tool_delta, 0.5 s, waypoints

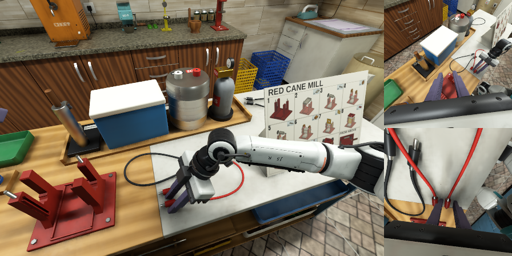R -62 508 204, -49 86 -15, 29 0 -96, 32. L -357 185 231, 36 80 48, 90 -15 -42, 32. Base. Head -5 44. Camera 525, 0 70 72, 100 0 0

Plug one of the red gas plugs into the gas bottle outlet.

R500500500500500500468 L500500500 B500500500 E501500
